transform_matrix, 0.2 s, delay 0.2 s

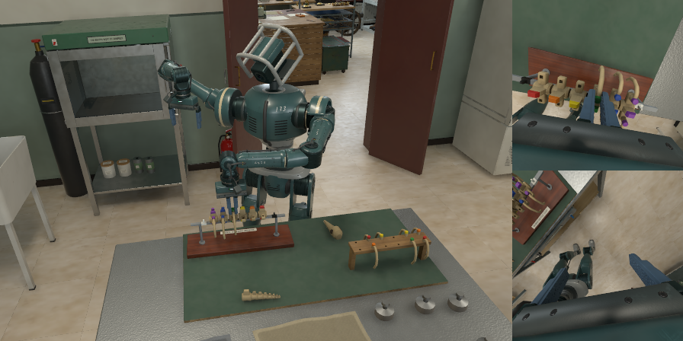R 289 -300 415, 0 0 -100, 0 -100 0, 110. L 521 1 191, 3 3 -100, 49 -87 -1, 11. Base. Camera 1677 571 1079, -81 -33 -49, -36 93 -3
right matrix: 1.000 -0.001 0.001 0.289 -0.001 -1.000 0.000 -0.300 0.001 0.000 -1.000 0.415; gripper: 0.110
left matrix: 0.872 0.488 0.034 0.521 0.487 -0.873 0.034 0.001 0.046 -0.013 -0.999 0.191; gripper: 0.011
base: 0.000 0.000 0.000

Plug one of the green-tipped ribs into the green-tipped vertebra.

left matrix: 0.876 0.481 0.041 0.521 0.480 -0.877 0.028 0.001 0.049 -0.005 -0.999 0.189; gripper: 0.000
